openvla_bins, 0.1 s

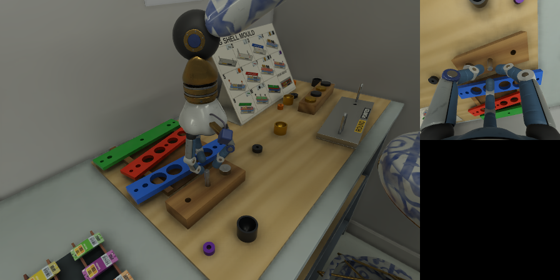R -9 48 505, 5 83 55, -100 0 9, 25, tips 0 -21 146, 17 10 147, -17 10 147. Base. Camera 425, -5 -83 -55

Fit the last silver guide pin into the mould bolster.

127 134 132 128 128 128 44 128 128 128 128 128 128 128 128 128 128 128 128
